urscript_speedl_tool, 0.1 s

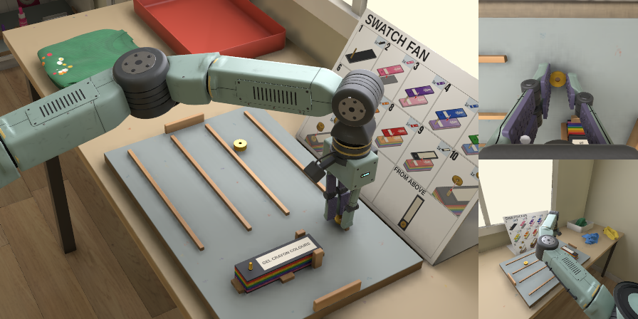R 191 855 904, 0 100 0, 51 0 -86, 19. Base. Camera 903, 1 63 78, 100 -1 0

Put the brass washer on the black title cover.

speedl(in_tool([-0.014, 0.004, -0.087, 0.00, 0.00, 0.00]), a=5)
rq_move(227)
set_base([0.000, 0.000, 0.00])
